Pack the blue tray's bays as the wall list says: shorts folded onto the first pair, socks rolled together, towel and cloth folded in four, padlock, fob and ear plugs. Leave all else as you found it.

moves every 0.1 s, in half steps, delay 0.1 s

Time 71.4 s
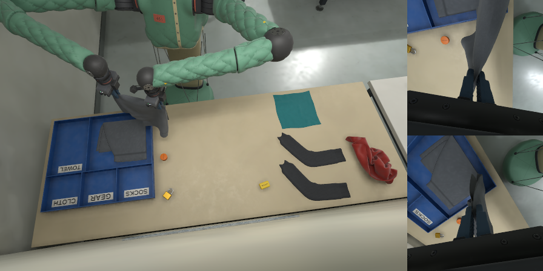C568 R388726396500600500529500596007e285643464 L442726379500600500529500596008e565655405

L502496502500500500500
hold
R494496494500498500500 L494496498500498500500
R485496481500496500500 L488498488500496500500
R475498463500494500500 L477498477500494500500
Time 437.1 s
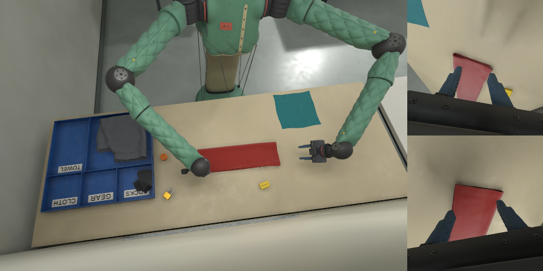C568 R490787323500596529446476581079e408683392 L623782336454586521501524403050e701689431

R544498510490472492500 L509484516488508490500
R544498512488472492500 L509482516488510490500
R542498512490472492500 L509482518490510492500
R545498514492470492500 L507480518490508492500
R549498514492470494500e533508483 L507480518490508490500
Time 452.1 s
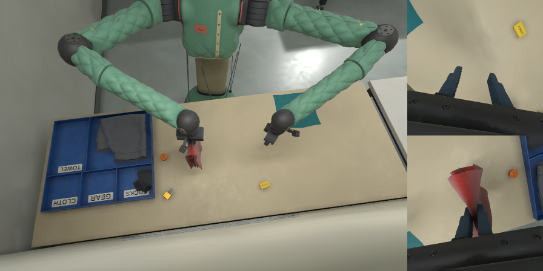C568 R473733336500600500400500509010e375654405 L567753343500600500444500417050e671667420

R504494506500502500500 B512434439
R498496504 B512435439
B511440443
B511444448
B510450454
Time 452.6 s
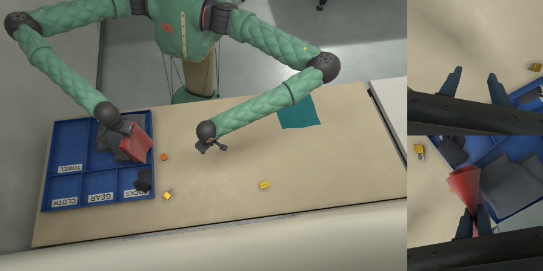C568 R397733348500600500405500531010e318654436 L490753334500600500427500432050e610667387

B508458461
B506468470
B505477478
B503489489
hold
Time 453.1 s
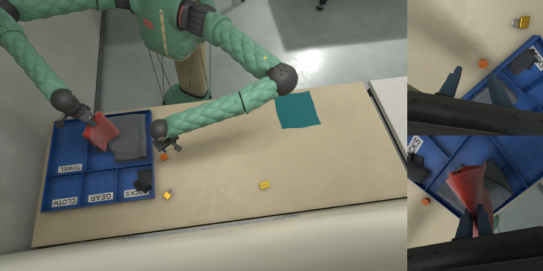C568 R358733361501600500409500542010e287654461 L449753337500600500419500441050e570667374

R508496498500502502500
hold
hold
hold
hold
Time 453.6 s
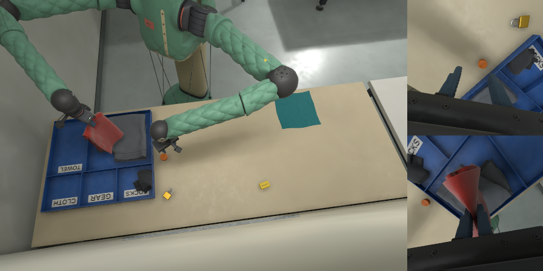C568 R359733361500600500410500543010e286654462 L450753336500600500419500441050e568667373

hold
hold
R502496502
hold
hold
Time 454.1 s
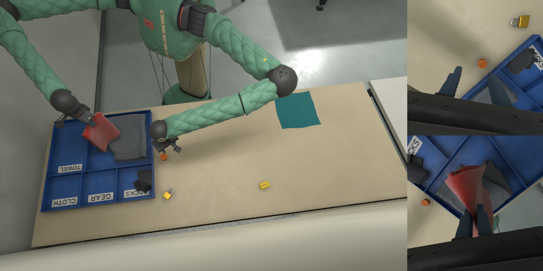C568 R359733361500600500409500543010e286654462 L450753336500600500419500441050e568667373

R486498495498506500500 L496496504
R471498481496512500500
R459498465496518498500
R450498454494522500500
R448500450494524500500e511514480
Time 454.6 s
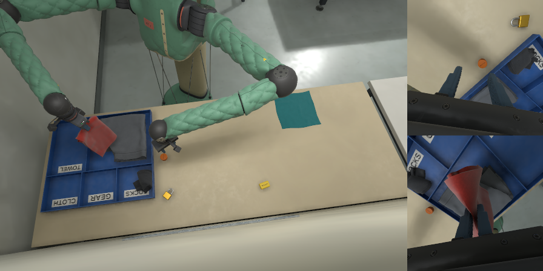C568 R352733355500600498414501551010e285655462 L450753336500600500419500441050e568667373

R446500450492524500500e511514480
R446498452492524500500e509518480
R446500454492524500500e511520476
R444502452492524500500e515522471
R446504452494524500500e517526469
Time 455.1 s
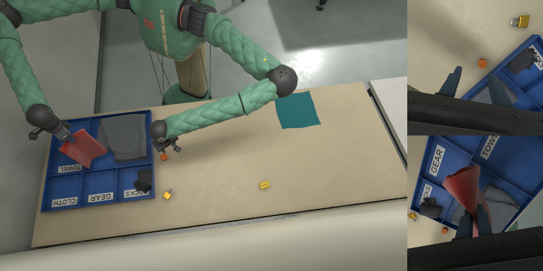C568 R337734340499600492427505568010e286657460 L450753336500600500419500441050e568667373

R444504452494524500500e519524467
R444504452492524500500
R444504452492524500500
R448504454492524500500
R448506452492526496500
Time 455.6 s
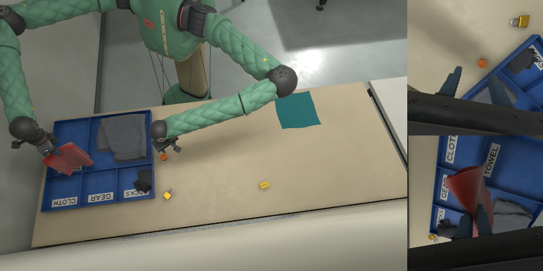C568 R322737326497599487444509582010e289661455 L450753336500600500419500441050e568667373

R448508454492528492500
R446510454492528490500
R448512454492528490500e529540459
R448514454492528492500
R450516454492528492500
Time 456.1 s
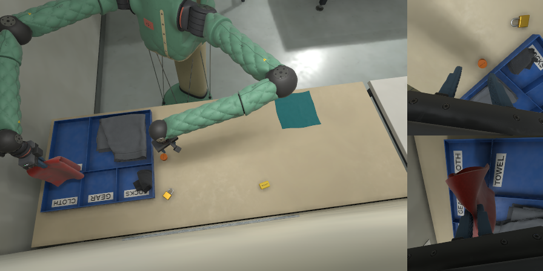C568 R308740312500598482467518593010e292668449 L450753336500600500419500441050e568667373

R455516460494526492500
R461512467494522492500
R471510477494516494500
R479504485496512496500
R490500494
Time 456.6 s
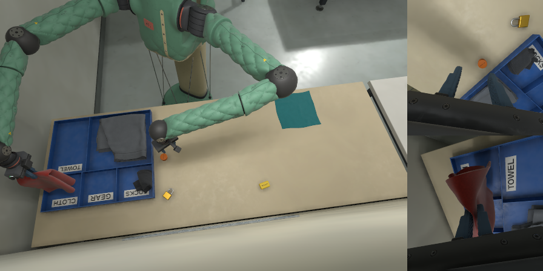C568 R297745302503597477487523596010e297676443 L450753336500600500419500441050e568667373

hold
R498496504498502500500
R498496504
hold
hold
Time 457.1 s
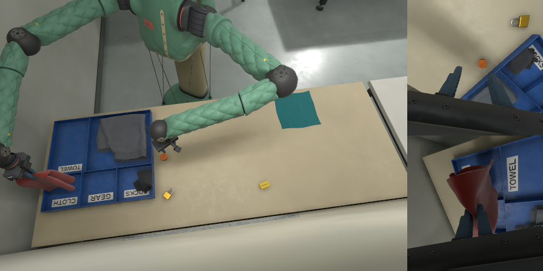C568 R296745301503597476488524596010e297677442 L450753336500600500419500441050e568667373

hold
hold
hold
hold
R498496506
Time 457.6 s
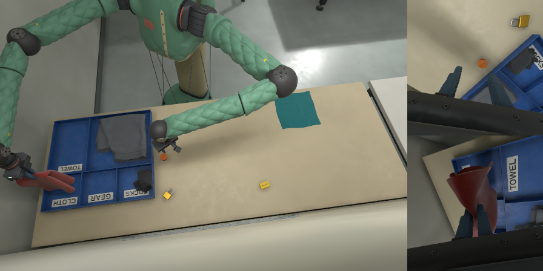C568 R296745301503597476488524596010e297677442 L450753336500600500419500441050e568667373

hold
hold
hold
hold
hold
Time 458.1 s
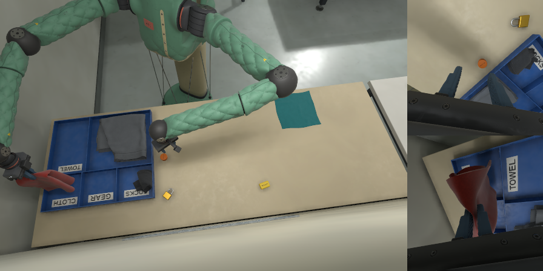C568 R296745301503597476488524596010e297677442 L450753336500600500419500441050e568667373

hold
hold
hold
hold
hold
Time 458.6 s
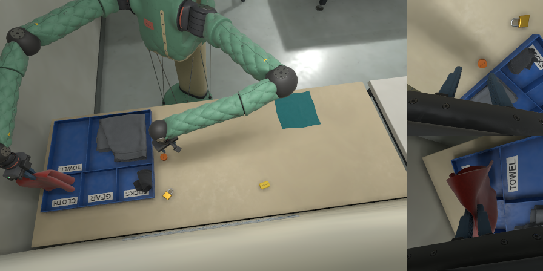C568 R296745301503597476488524596010e297677442 L450753336500600500419500441050e568667373

hold
hold
hold
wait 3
R500508504
R500522504
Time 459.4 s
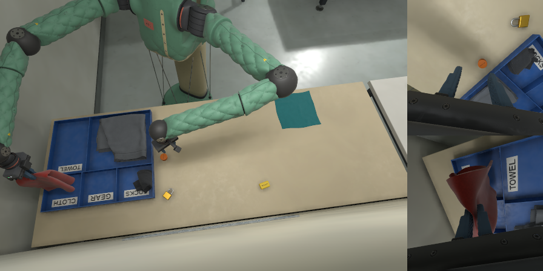C568 R296745301503597476488524596010e297677442 L450753336500600500419500441050e568667373

R498536506
R498540510
R499534514496502498500
R499524518494502498500
R497512528492502498500
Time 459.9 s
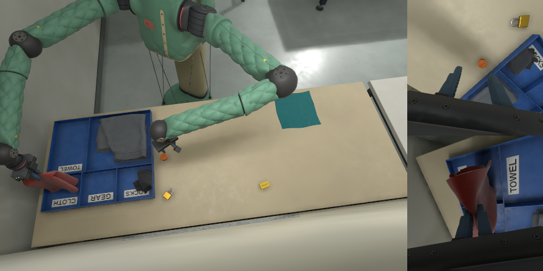C568 R296755302503597475488525596010e295681443 L450753336500600500419500441050e568667373

R495506538492502498500e479508519
R492504548490500498500
R494504552490500498500
R492506556490502498500
R494504556490500498500
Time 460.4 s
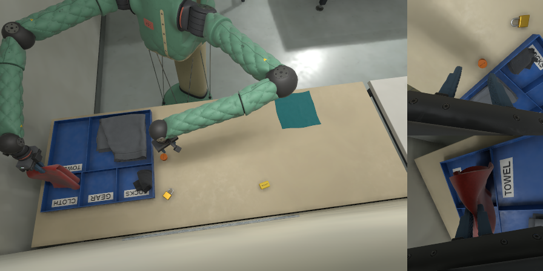C568 R295758313503595468489532594010e284679456 L450753336500600500419500441050e568667373

R494506552490500496500
R494508546488500496500
R494512544488500498500
R496514544488500498500
R496516544486500497500e479514531
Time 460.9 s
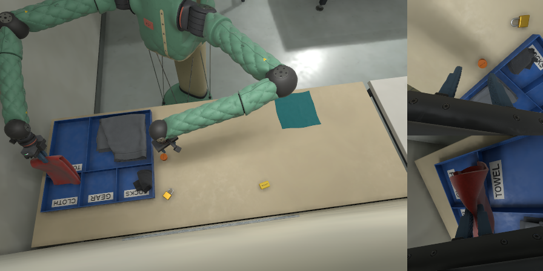C568 R293761326504591459489541591010e273679471 L450753336500600500419500441050e568667373

R496518542486500497500e479518535
R496518542488500498500
R496522542488500498500
R495522540486500499500
R495522538486500497500
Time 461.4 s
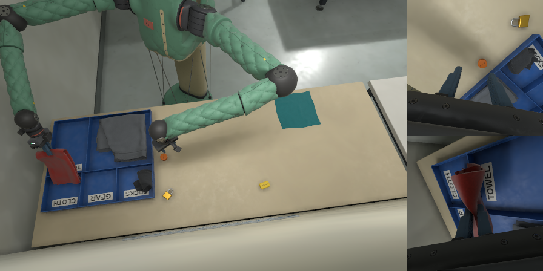C568 R292767337506586450490551586010e266681484 L450753336500600500419500441050e568667373

R495520538488500496500
R495522538488500498500
R495524538488500498500
R495526538488500498500
R495524536488500498500
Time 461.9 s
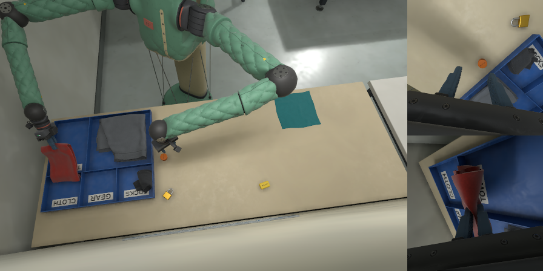C568 R291775347507580441491560580010e261686497 L450753336500600500419500441050e568667373

R495526536488500498500e493522520
R497528536488498498500e495522516
R497528536488500498500e493530522
R499528534490500498500e493534520
R495526534492500498500e495532518 Le484498489
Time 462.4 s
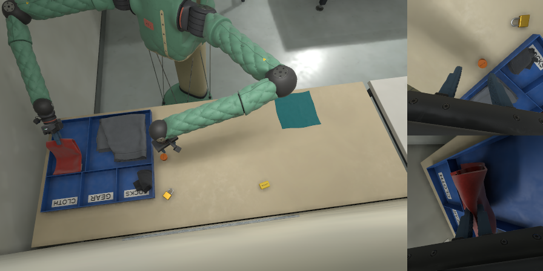C568 R290783356508574433491568573010e257692507 L450753336500600500419500441050e568668373

R497532534492500498500
R495532534
R497530532494500500500
R497532532494500500500
R499534532494500498500
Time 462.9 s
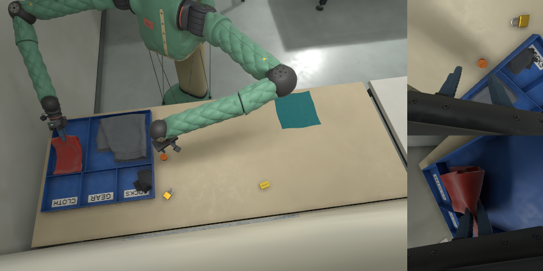C568 R288792365508570429492571569010e255700516 L450753336500600500419500441050e568668373

R499532528
R497532526
R499528522498500500500
R501520516
R500514512
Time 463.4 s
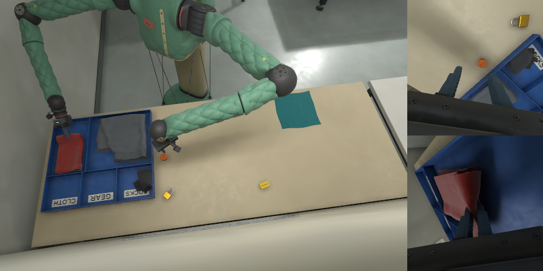C568 R287801372509568428492573568010e255707522 L450753336500600500419500441050e568668373

hold
hold
hold
R502498502
R502498502498500500524
R500498502500500500500
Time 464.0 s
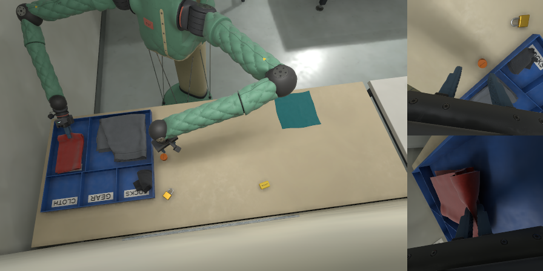C568 R287804373509568427492573568010e255709523 L450753336500600500419500441050e568668373

hold
R502496502
hold
hold
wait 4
R502498502
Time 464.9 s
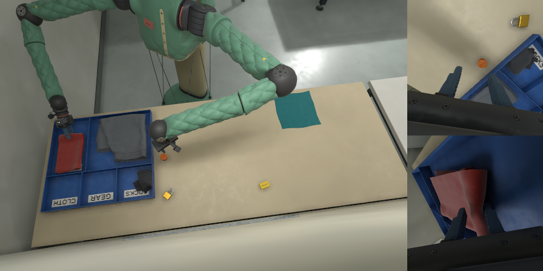C568 R287804373509568427492573568034e255709523 L450753336500600500419500441050e568668373

R504498502
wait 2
R502496504
R501492518e500490494
R497486534
R496474548
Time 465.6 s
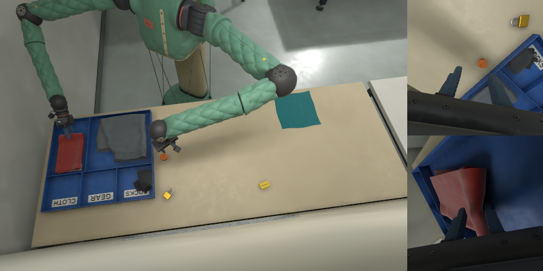C568 R288803374509568428492573568034e255708524 L450753336500600500419500441050e568668373

R496464548
R499458534508500502500
R503454514516500501500
R508446502520498503500
R514440497524498503500e502438456 Le488498492
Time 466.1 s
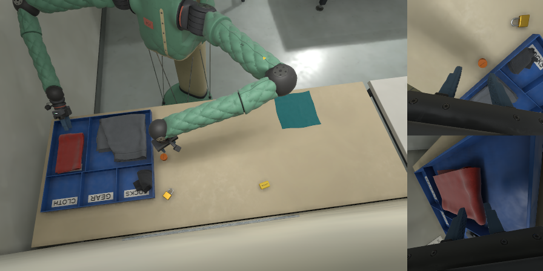C568 R287794384508572431492569572034e253700533 L450753336500600500419500441050e568668373

R518436497526500503500e504442454
R518432495526500503500e506448452
R518438495524496505500e508454450
R518444491520492507500
R522448487518488509500
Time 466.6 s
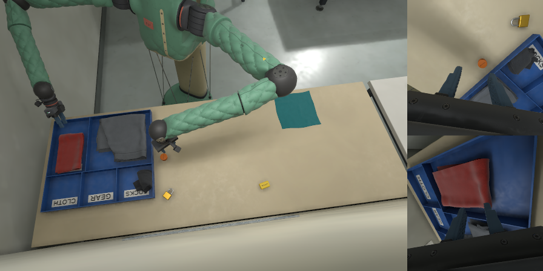C568 R290778383506586449488551585034e254685525 L450753336500600500419500441050e568668373

R523450485518486509500
R527450481518486509500
R529450477516486509500
R529454475516486509500
R531454471516486509500e527464417
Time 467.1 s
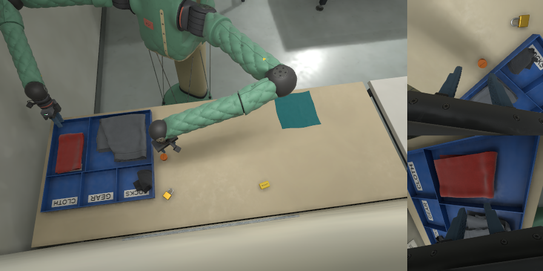C568 R297765378504594465473535590034e257675513 L450753336500600500419500441050e568668373

R535456467516486509500
R535460467516486509500
R533466469514488509500
R529470471512490508500
R523476477510492506500
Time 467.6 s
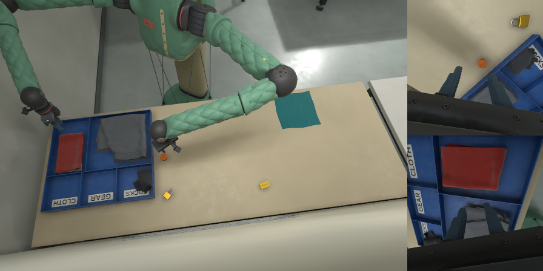C568 R306754368499598480459518590034e264665495 L450753336500600500419500441050e568667373

R514484487506494504500
R506490496
hold
R500498502500500500500
R500498502
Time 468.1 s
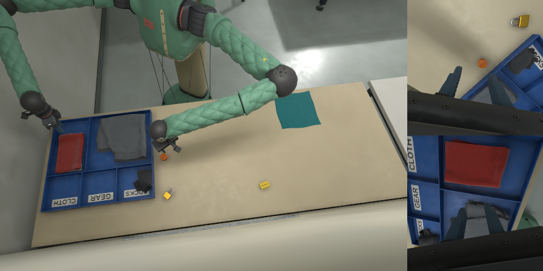C568 R310751364496599485455511588034e268663488 L450753336500600500419500441050e568667373

hold
hold
R496496504
hold
R496498504
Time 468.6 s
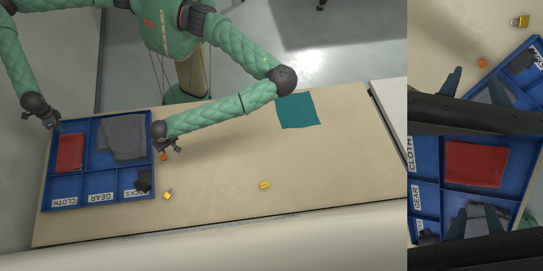C568 R310751364496599486455511588034e268663487 L450753336500600500419500441050e568667373

hold
hold
hold
B499501501
B497506507
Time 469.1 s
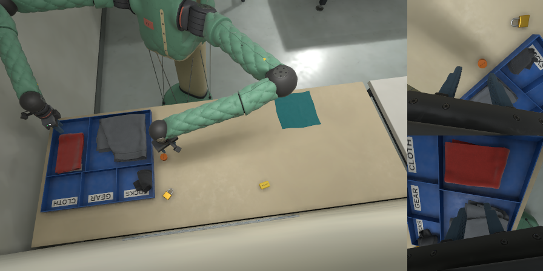C568 R309751364496599486455511588034e268663487 L450753336500600500419500441050e568667373

B493513515
B489520523
B485526530
B481532538
B478538545
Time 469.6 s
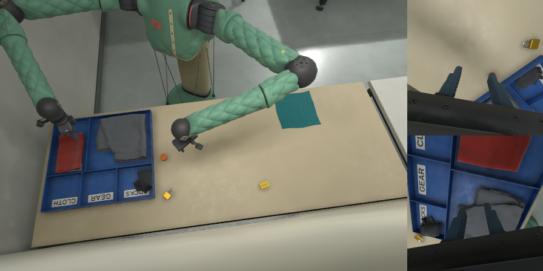C568 R335751353498599485447511584034e281663475 L478753337500600500425500434050e589667383

B476542550
B472547555
B470550559
B468553564
B467555566
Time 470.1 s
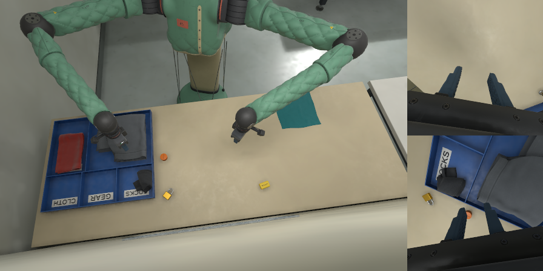C568 R403751336501599485431511571034e322663446 L546753350500600500440500420050e642667415

B467555565
B467554566
B467554566
B468553562
B469551561
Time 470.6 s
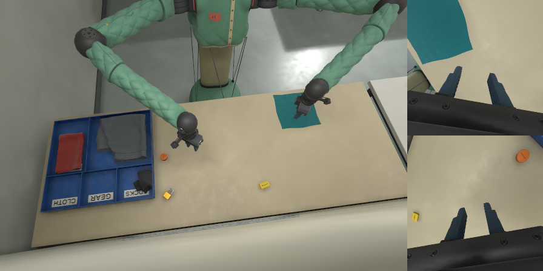C568 R488751335504599486415511552034e381663421 L623753385500600500462500408050e699667471

B472546555
B474543552
B478538545
B481533539
B485526531
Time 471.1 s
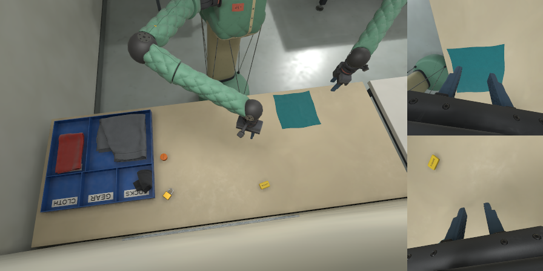C568 R552750350507599487407511534034e434663413 L675753424500600500480500402050e734667527

B488520524
B492514516
B496507508
hold
hold
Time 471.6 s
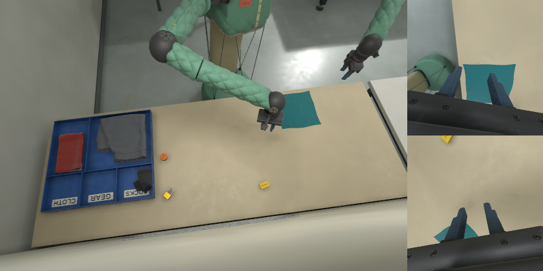C568 R573751357508599487405511528034e454663412 L691753440500600500487500401050e745667550

hold
hold
hold
hold
hold
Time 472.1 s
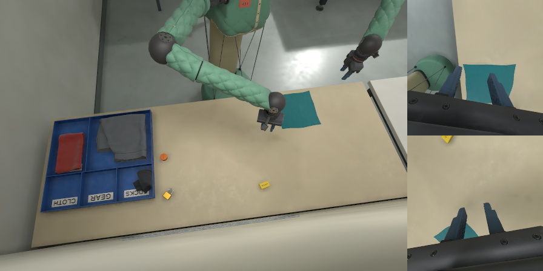C568 R573751357508599487405511528034e455663412 L691753440500600500487500401050e745667551

L496496500
hold
R498498502500500500516
R504502512500504500500 L494500500
R511506522502512498500 L492506496500498500500
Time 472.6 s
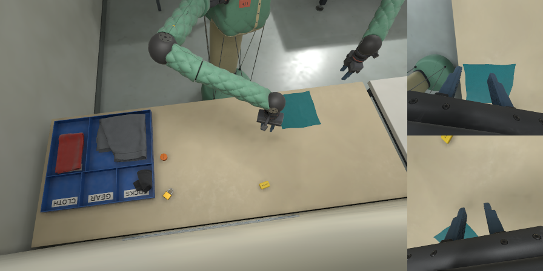C568 R573751357508599487405511529034e455663412 L690753439500600500487500401050e745667550

R519516535504520498500 L486514491500496502500
R528524547506526498500 L480520487500494502500
R532526553506530498500 L475524483500494502500
R532526555506532498500 L475524483500494504500
R532526555506530498500e540506487 L475522485498492504500
